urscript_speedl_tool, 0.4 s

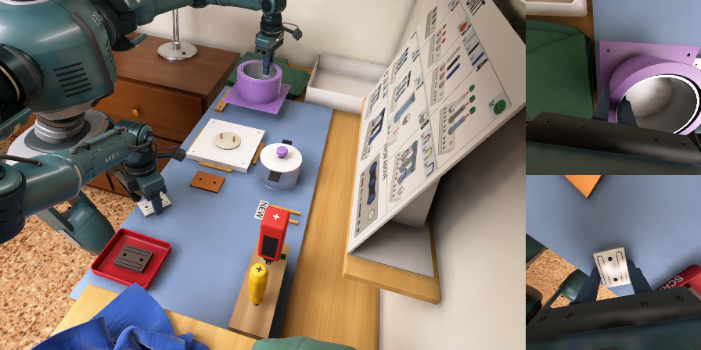R -229 626 500, 1 100 0, 63 -1 -78, 47. L 51 514 1004, 0 100 1, -46 1 -89, 14. Base. Camera 654, 5 71 70, 100 -7 0

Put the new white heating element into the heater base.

speedl(in_tool([0.040, -0.013, -0.044, 0.00, 0.00, 0.14]), a=5) # right
rq_move(168) # right
speedl(in_tool([0.000, 0.000, 0.000, 0.00, 0.00, 0.00]), a=5) # left
rq_move(255) # left
set_base([0.000, 0.000, 0.000])
